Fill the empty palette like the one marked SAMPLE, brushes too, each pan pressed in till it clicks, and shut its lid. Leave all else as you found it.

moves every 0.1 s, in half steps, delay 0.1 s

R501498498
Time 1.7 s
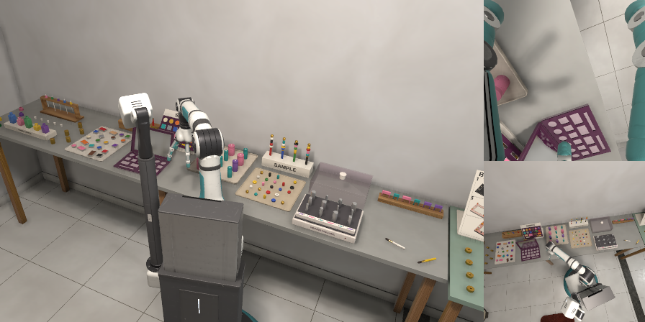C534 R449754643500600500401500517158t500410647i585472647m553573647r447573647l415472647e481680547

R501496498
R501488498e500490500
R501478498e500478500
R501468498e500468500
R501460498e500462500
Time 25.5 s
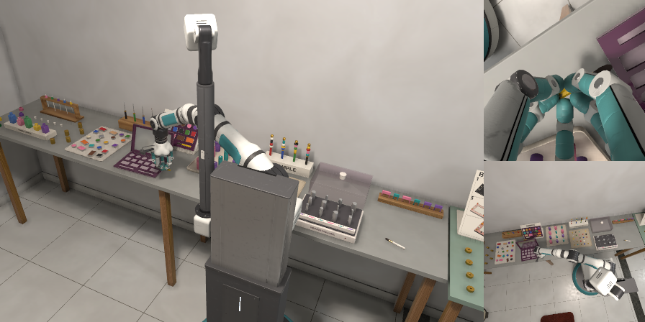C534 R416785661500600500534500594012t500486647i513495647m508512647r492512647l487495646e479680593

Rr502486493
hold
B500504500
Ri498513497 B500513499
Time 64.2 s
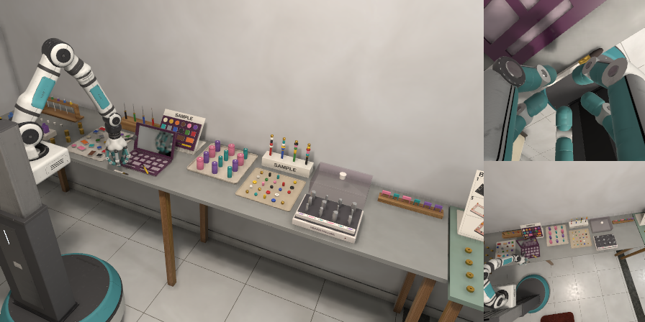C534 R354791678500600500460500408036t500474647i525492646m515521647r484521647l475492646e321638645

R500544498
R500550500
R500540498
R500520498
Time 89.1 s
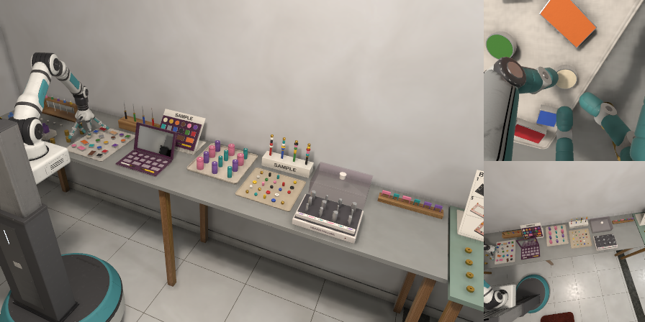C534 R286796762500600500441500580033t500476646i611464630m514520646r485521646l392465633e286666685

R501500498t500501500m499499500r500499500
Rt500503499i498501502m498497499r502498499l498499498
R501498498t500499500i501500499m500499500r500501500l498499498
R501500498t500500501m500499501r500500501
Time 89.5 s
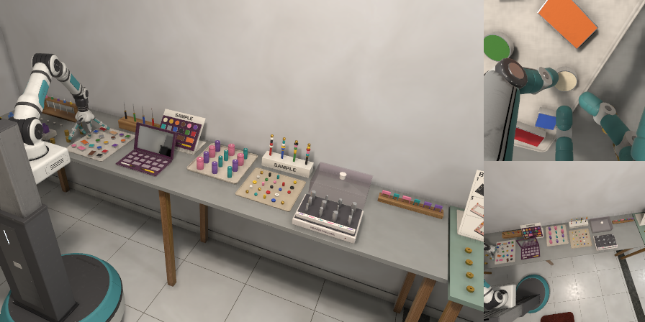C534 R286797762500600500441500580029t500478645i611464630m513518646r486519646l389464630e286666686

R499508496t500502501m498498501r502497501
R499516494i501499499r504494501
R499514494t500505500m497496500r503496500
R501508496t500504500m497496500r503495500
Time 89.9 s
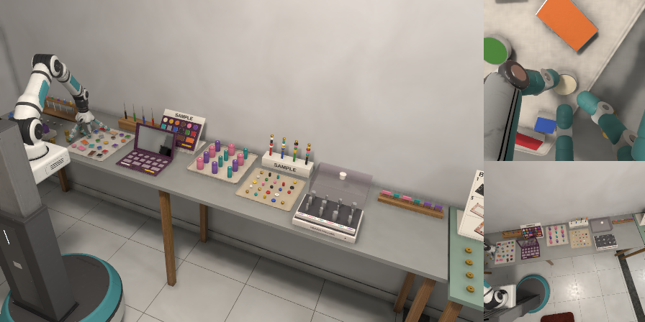C534 R286799762500600500441500581026t500479646i612464629m512517647r487518647l387463629e286667686

R501502498t500504501r502497500
Rt500502498i499501501m498497498r503496498l501501501
Rt500504497i497501503m497496497r504495497l503501503
Rt500504497i496502504l505502504
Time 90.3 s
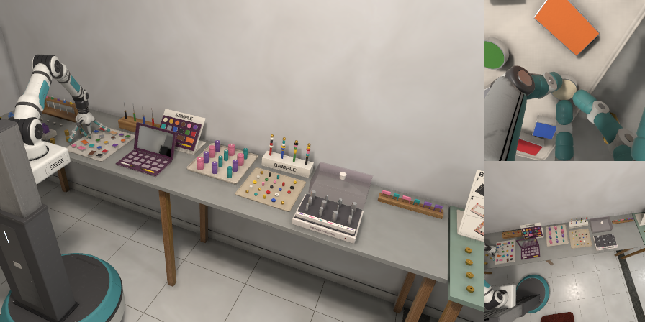C534 R286801762500600500441500581017t500483646i612463629m510513646r490513647l388463630e286668687

Rt500505498i495502504m497496498r503496498l506502505
Ri494502505m497496498r503496498l506502505
R501490498t500506498i494502505m497495498l506502505
R503480495t500507497i494502505m496495497r504495497l506502505
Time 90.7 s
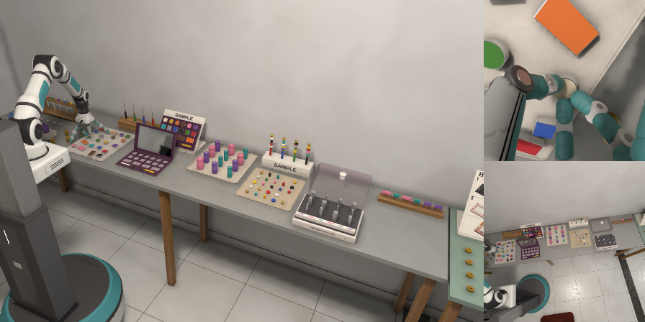C534 R286801762500600500441500581013t500485645i607465633m508512645r492511645l393465635e286668687

R511466487500504500500i494502504l506502504
R523458476500510500500i494502504l506502504
R548466453502516501500i493502504
R571486430502524501500i493502504l505502503
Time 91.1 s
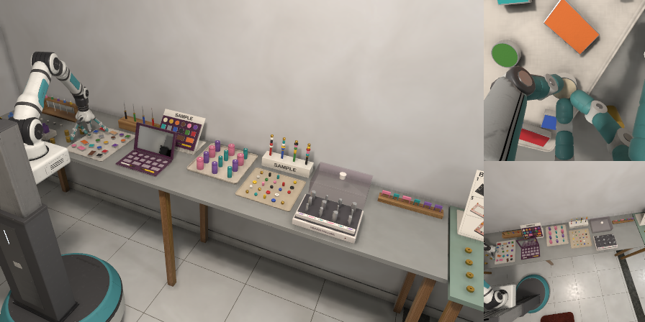C534 R289794758500600500445500583013t500485646i600468639m508512646r492511646l401468640e288660682

R585496419500532502500i493502504
R592498417500536500500i494502503l504501502
R601498425502540500500i495502503l503501502
R607498434502542500500
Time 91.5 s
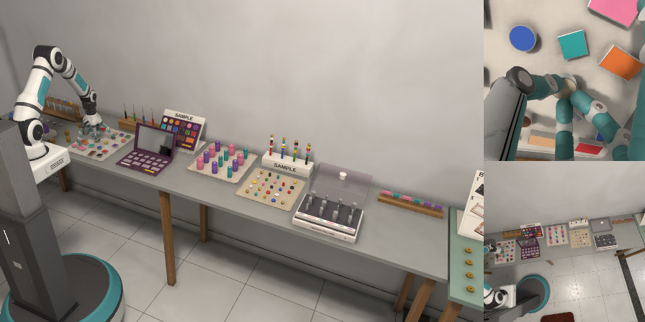C534 R308793741499600502467498594013t500485646i592470643m508512646r492511646l406469643e299652674

R610498439502544500500i497501501l503501501
R613498442502544500500l501500500
R615498450502542500500
R617498458502538500500l502501501
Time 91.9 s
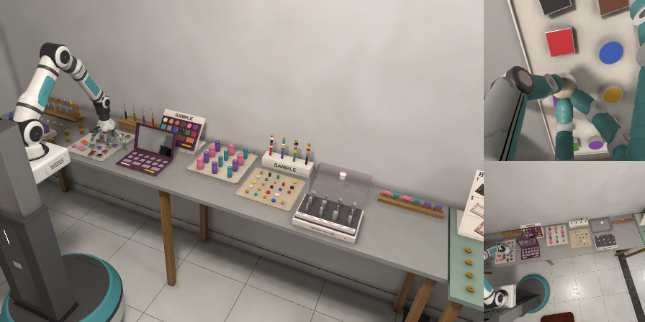C534 R329793730500600504495496600013t500485646i589472645m508512646r492511646l409470644e308649669

R614498471502534500500
R608498479502528500500
R589504484500520498500
R567508489500512498500
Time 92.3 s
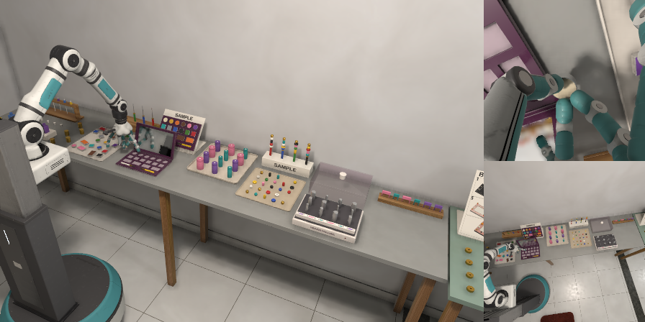C534 R356793723500600505523495597013t500485646i588472645m508512646r492511646l410471645e322652665

R542512494
R519512495
R505508497
hold
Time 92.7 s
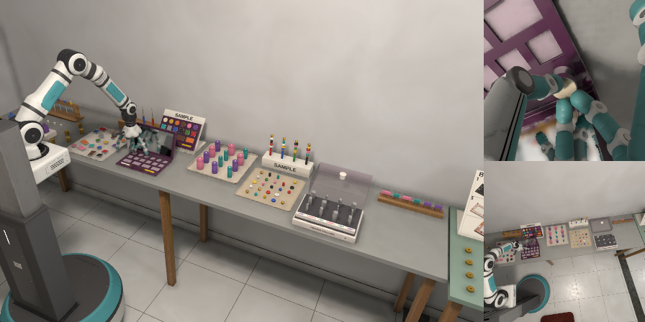C534 R364796722501600505526495596013t500485646i588472645m508512646r492511646l410471645e325655665

R500498498502502500500
R500498498
hold
hold
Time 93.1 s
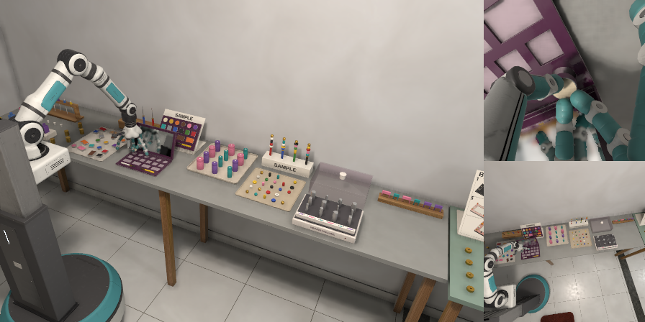C534 R364796722501600505527494596013t500485646i589472645m508512646r492511646l410471645e326655665

R499504496
R499510496
R499512496
R500512498
R500512498
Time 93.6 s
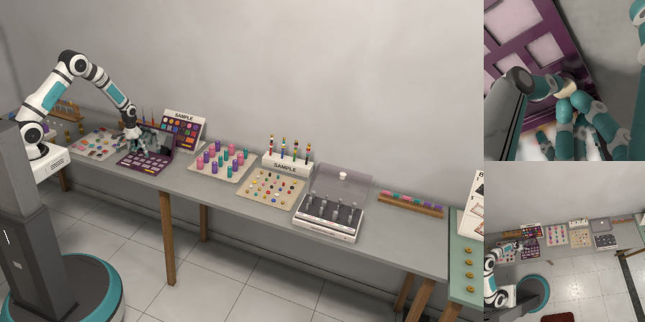C534 R364798721501600505527494596013t500485646i589472645m508512646r492511646l410471645e326656666

R500514498
R499518496
R500522498
R500524498
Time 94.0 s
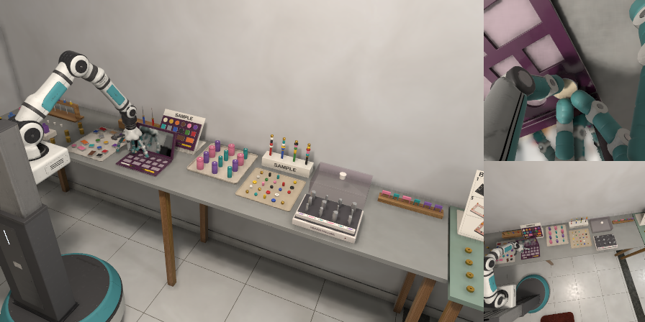C534 R364799721502600506527494596013t500486645i589472645m509512646r492512646l410471645e327657667

hold
hold
R500510498t500504498i503499499m497495497r502495497l498499499
R501498498t500498500i509497496m500500499r499500499l489496494
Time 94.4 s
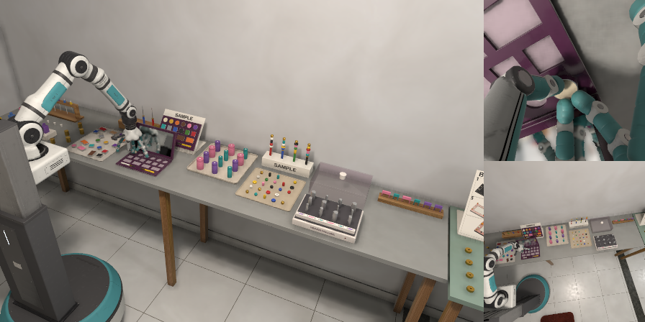C534 R364800721501600505527494596013t500486645i589472645m509513646r492512646l410471645e327657667

R501488498t500492501i517494491m504505500r495506500l483494489
R500480498t500490502i518494488m505507501r493508501l484495490
R493472496t500491502i514495490m505507501l488496491
R481470497t500496501i509497492l491497492
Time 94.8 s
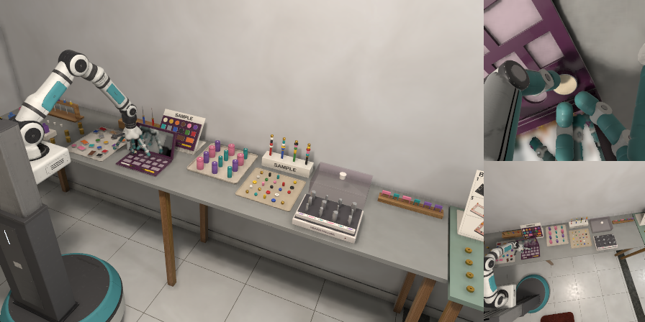C534 R364797722501600505527494596027t500478646i606466635m512517646r488517646l395466636e326656666

R456476499498502500500i507498493
R428484502498504500500i504499496
R402492511498508500500i503499497
R385498525496510501500i502499498
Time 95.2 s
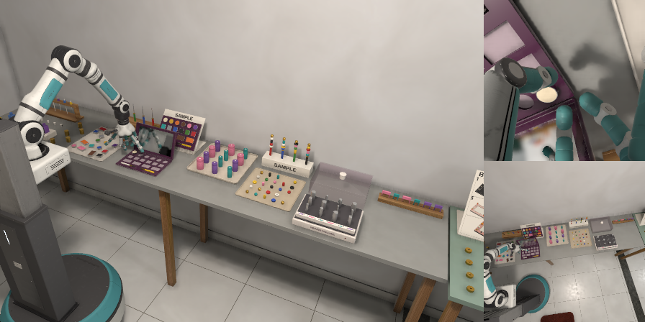C534 R352793722501600504529495596033t500476647i610465632m514520646r485520647l388464629e320651665

R383500544496510501500
R389500559497510503500i503499497
R407498573497508503500
R428500580499508502500
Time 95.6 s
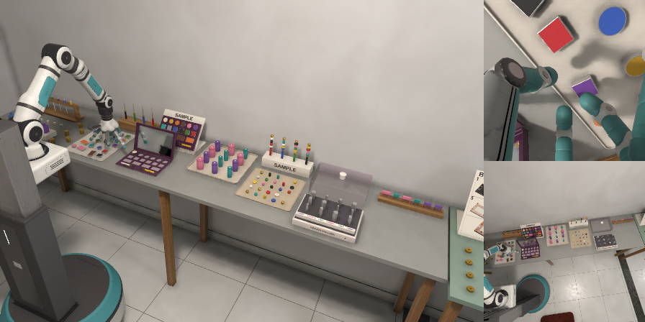C534 R328793733501600501536499593033t500476647i610464631m514520646r485520647l388463629e308650670

R448506571499506502500i503499497
R464514553
R479518530
R492516510
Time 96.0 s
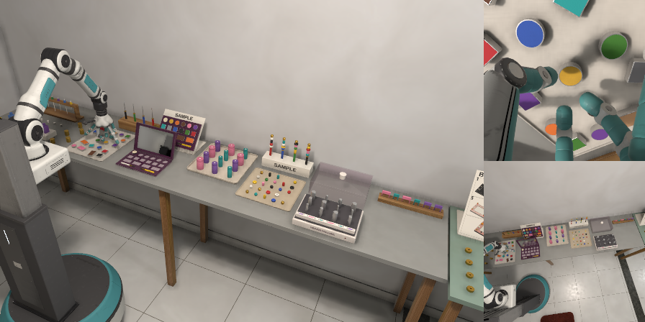C534 R317795747500600499539500592033t500476647i611464631m514520646r485520647l388463629e302657678

R498508500
hold
hold
R501498498500502500500
hold
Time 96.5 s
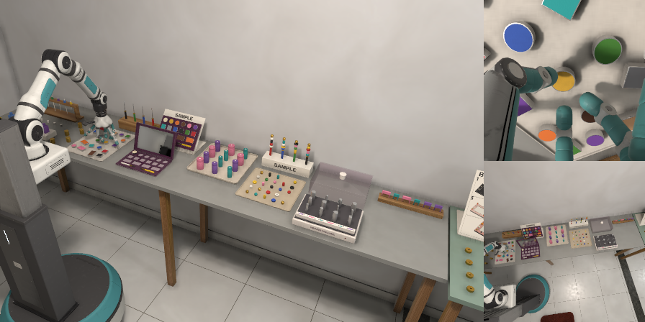C534 R316797748500600500540500592033t500476647i611464631m514520646r485520647l388463629e301660680

hold
R501510496t500502500i501500498m499499500r501498500
R499518494t500505500m498496500r503496500
R499516496r503496500
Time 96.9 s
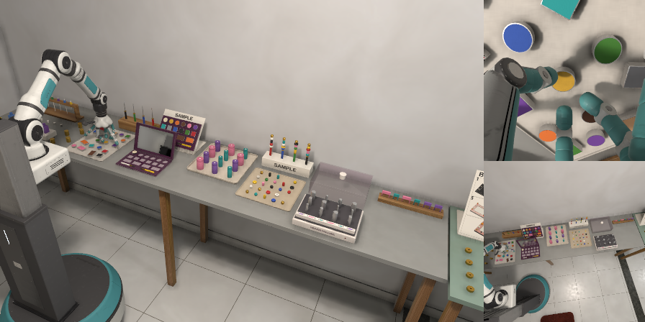C534 R316798748500600500540500592033t500476646i611464631m514520646r485520647l388463629e301660680

R500508498t500505500i503499497m497496500r503496500
R501502498t500505500m497496500r504495500
Rm497496500
Rt500501499i503499497m499499499r501498499l500500501
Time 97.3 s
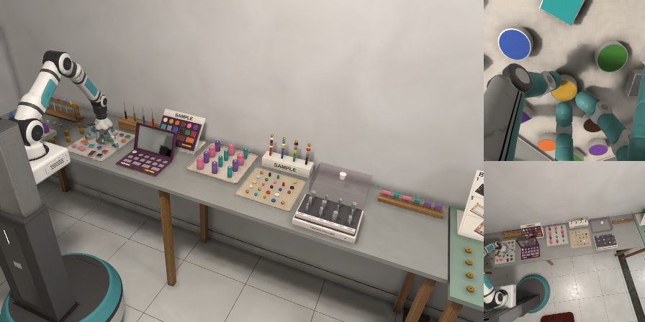C534 R316801747500600500540500592022t500482647i609465632m511516647r489515647l388463629e301662681

Rt500504497i501499499m498497498r502497497l502501502
Ri499500501l504502504
R501498498t500505498i498501502m498497498r503496498l506502505
R501492498t500504499i496501503m498497499l506502505
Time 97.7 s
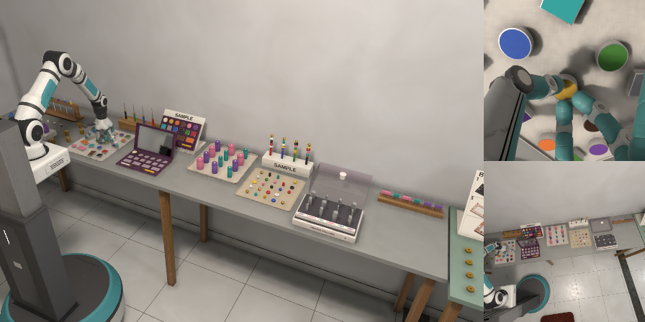C534 R316801747500600500540500592015t500486645i609464633m509513645r491512645l390464631e301662681

R501482496t500502500i495502504m499498500r501498500l506502505
R508466490t500503499i496501503m498498499r502498499l506502505
R517458479i494502504m498497498l506502504
R536468456t500503498i494502504l506502504
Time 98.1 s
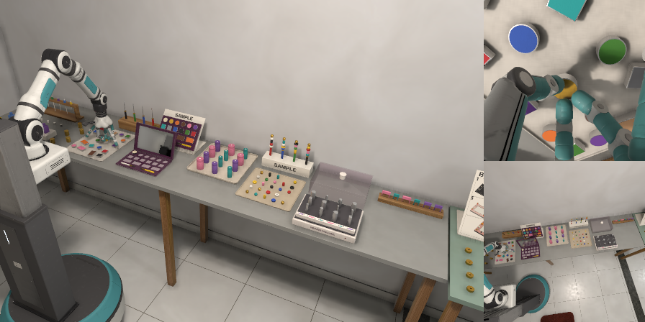C534 R317796746500600500540500592014t500486645i604466636m509513646r491512646l396467637e301659679

R553484433502500500500i494502504l507502504
R569494423i494502504l507502504
R579498422i494502503l507502504
R590498432l506502503
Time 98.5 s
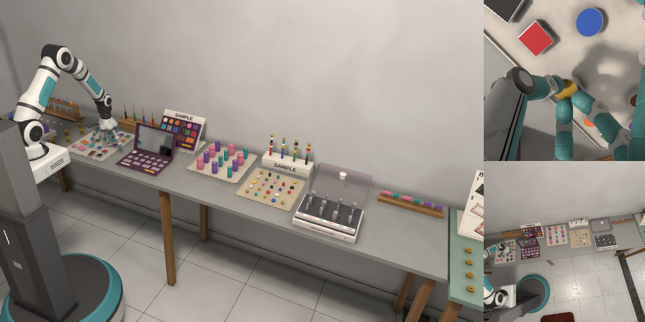C534 R332793730500600501540499592014t500486645i596469642m509513646r491512646l405469642e309650670

R597498442i497501502
R601498452502500500500t500504498i496501502r502497498
R603500457t500503498
R602498472501500498500i498501501
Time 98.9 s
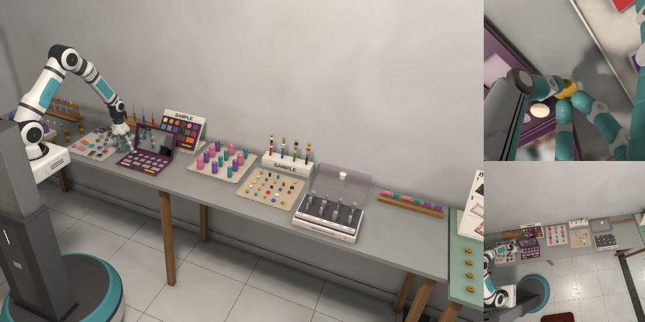C534 R350793721500600502540498592014t500486645i592470644m509513646r491512646l409470644e317650666

R596500486i499500500
R579504492t500504498l501500501
R561510495i499500500
R536512497
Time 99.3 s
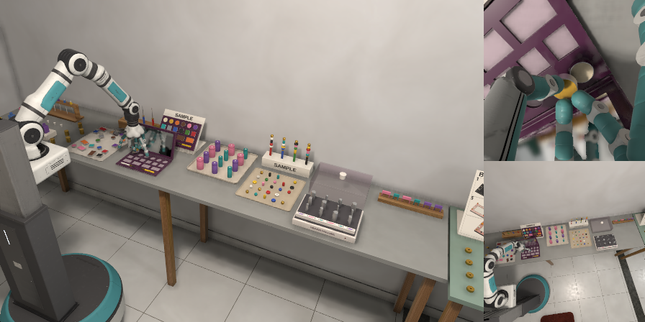C534 R371794718501600502540498592014t500486645i590470644m509512645r491512646l409470644e328655663

R516510498
R506504499
hold
hold
